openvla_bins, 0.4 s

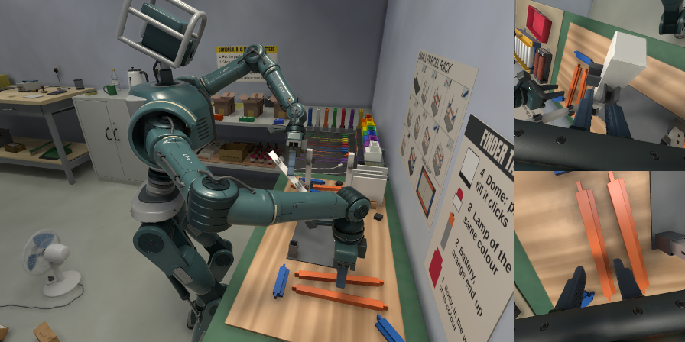R 208 258 713, 2 90 44, 29 -43 86, 41. L 110 7 935, -13 96 -24, 11 25 96, 18. Base. Camera 645, -3 -89 -45

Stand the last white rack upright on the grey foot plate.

128 128 128 128 128 128 95 127 140 97 137 73 145 0 128 128 128
